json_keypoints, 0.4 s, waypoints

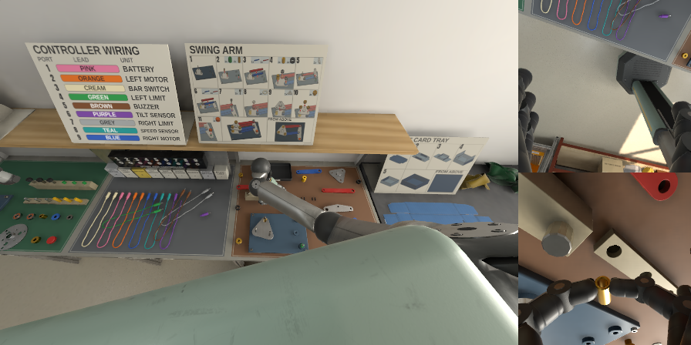R 469 -153 838, -16 -19 -97, 57 -82 6, 9, tips 0 -15 129, 23 83 142, 0 11 130, -23 80 144. L 362 429 1379, 0 0 -100, 0 -100 0, 126, tips 0 76 145, 23 -74 147, 0 -74 147, -23 -74 147. Base. Head -13 56. Camera 125 -14 1614, 54 -13 -83, -22 -97 0
{"right": {"points": [488.5, -130.6, 954.0, 460.9, -141.4, 836.9, 477.2, -164.9, 838.7], "thumb": [0.0, -15.4, 128.6], "index": [23.0, 83.4, 142.1], "middle": [0.0, 10.9, 130.3], "ring": [-23.0, 79.5, 144.3]}, "left": {"points": [362.0, 429.0, 1498.6, 361.6, 355.7, 1378.8, 361.6, 501.8, 1378.5], "thumb": [0.0, 75.7, 144.9], "index": [23.0, -74.0, 146.5], "middle": [0.0, -74.0, 146.5], "ring": [-23.0, -74.0, 146.5]}, "base": [0.0, 0.0, 0.000], "head": [-0.227, 0.976]}

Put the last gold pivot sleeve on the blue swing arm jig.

{"right": {"points": [417.1, -129.3, 984.3, 425.2, -135.7, 864.4, 434.5, -153.1, 867.6], "thumb": [0.0, -10.9, 126.0], "index": [23.0, 78.7, 144.7], "middle": [0.0, 3.3, 126.1], "ring": [-23.0, 78.3, 145.0]}, "left": {"points": [360.8, 428.6, 1498.9, 360.7, 355.4, 1378.9, 360.6, 501.5, 1378.8]}, "base": [-0.1, 0.0, 0.000], "head": [-0.225, 0.976]}
